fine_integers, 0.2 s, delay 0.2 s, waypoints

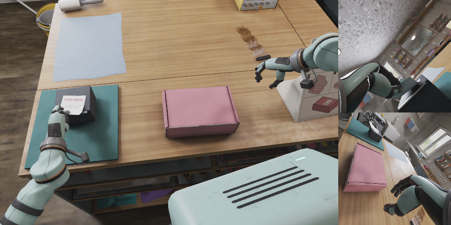R 533 -261 1042, 0 0 -100, 74 67 0, 30, tips 12 18 105, 17 61 105, 4 61 105. L 528 370 989, 78 2 -62, -62 -2 -78, 0, tips 13 -33 104, 18 -41 105, 3 -44 105. Base. Camera 105 112 1606, 53 -8 -84, -13 -99 1
53277,-26056,104222,-12794,-28683,60,2976,1241,1826,10458,1748,6073,10499,360,6052,10491,52786,37002,98924,-17033,16579,-7995,0,1265,-3278,10358,1756,-4083,10508,325,-4376,10480,0,0,0

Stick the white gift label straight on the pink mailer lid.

53269,-26094,104253,-12896,-28658,-13,3013,1253,1795,10464,1746,6090,10502,362,6069,10496,50804,37270,103924,-16145,15725,-8873,0,1365,-4278,10058,1664,-3270,10164,425,-3876,10280,59,53,0
